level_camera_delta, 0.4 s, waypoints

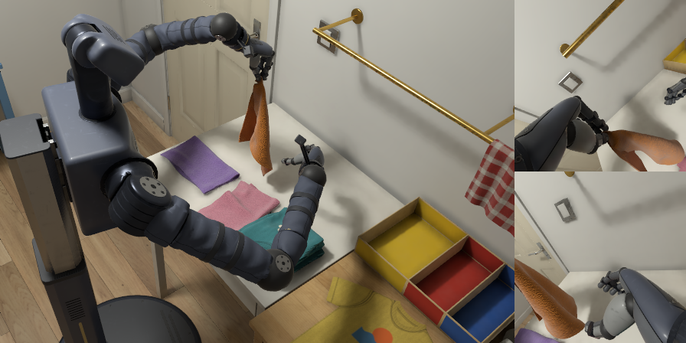R 177 1092 1220, -51 57 64, 78 0 63, 65, tips 15 7 124, 21 86 126, 4 86 125, -13 87 121, -28 89 109. L 66 912 1370, 8 99 7, -87 11 -49, 0, tips 14 -36 125, 22 -51 126, 4 -49 125, -13 -46 122, -28 -49 109. Base. Camera 2095, 4 69 72, 100 -6 0

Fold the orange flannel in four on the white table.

R500500500500500500499t500499500i500500500m500500500r500500500l500500500 L500500500t504470487i497519492m500507496r500500500l500500500 B500500500
